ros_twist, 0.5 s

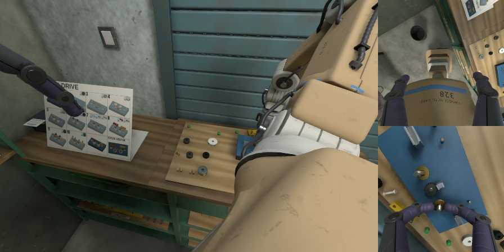R 95 -618 60, 1 0 -100, 19 98 0, 18, tips 0 -21 130, 0 14 131. L 280 -46 437, 0 0 -100, 0 -100 0, 126, tips 0 75 146, 0 -74 147. Base. Head -54 40. Camera 67 -73 543, 44 -62 -65, -81 -58 0

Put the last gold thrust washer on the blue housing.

right_twist: {linear: {x: 0.000, y: -0.001, z: -0.025}, angular: {x: 0.00, y: 0.00, z: 0.00}}
right_gripper: {position: 0.003}
right_thumb: {thumb_x: 0.000, thumb_y: 0.000, thumb_z: 0.000}
right_index: {index_x: 0.000, index_y: 0.000, index_z: 0.000}
left_twist: {linear: {x: 0.000, y: 0.000, z: 0.000}, angular: {x: 0.00, y: 0.00, z: 0.00}}
left_gripper: {position: 0.126}
left_thumb: {thumb_x: 0.000, thumb_y: 0.000, thumb_z: 0.000}
left_index: {index_x: 0.000, index_y: 0.000, index_z: 0.000}
cmd_vel: {linear: {x: 0.000, y: 0.000}, angular: {z: 0.000}}
head: {pan: 0.00, tilt: 0.00}
